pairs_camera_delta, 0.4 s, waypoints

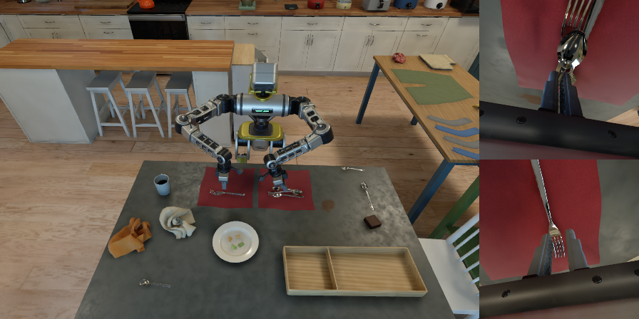R -80 138 1501, -3 73 68, -6 68 -73, 20. L 243 153 1510, 44 69 58, 8 -67 73, 5. Base. Camera 1210, -1 -73 -68

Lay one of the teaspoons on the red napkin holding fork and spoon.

R: position x=-2 y=+1 z=-1 rotation rx=-0.1 ry=+1.1 rz=-1.1 | L: position x=-14 y=+10 z=+26 rotation rx=+0.0 ry=-0.6 rz=-0.3 grip=-1 | base forward=+0 left=+0 turn_left=+0.0
